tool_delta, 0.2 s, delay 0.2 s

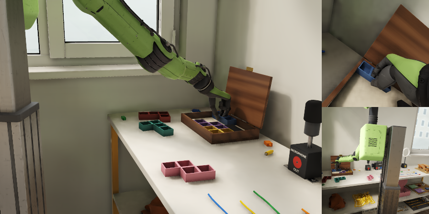R 243 371 1285, 12 99 4, 93 -12 35, 1, tips 15 38 125, 24 54 126, 6 53 126, -10 42 56. Base. Camera 1154, 0 25 97, 100 -2 0

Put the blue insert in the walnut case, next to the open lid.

R500500500500500500513t500495500i500507500m500508500r500499505
